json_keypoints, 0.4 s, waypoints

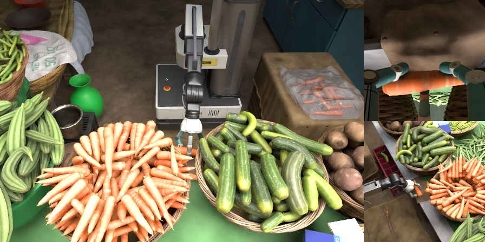R 120 792 56, 8 55 -83, -80 53 27, 49, tips 0 -38 146, 33 19 147, -19 11 152. Camera 217 1471 991, -6 -67 -74, -100 6 3
{"arm": {"points": [110.5, 726.4, 155.9, 148.1, 773.8, 46.7, 92.8, 810.6, 65.4], "thumb": [0.0, -38.0, 145.6], "index": [32.8, 18.5, 146.7], "middle": [-18.9, 11.1, 151.8]}}

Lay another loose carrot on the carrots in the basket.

{"arm": {"points": [102.6, 652.7, 175.1, 138.2, 727.6, 84.2, 94.4, 752.8, 104.0], "thumb": [0.0, -35.5, 146.5], "index": [30.5, 19.4, 146.3], "middle": [-14.3, 9.9, 151.0]}}
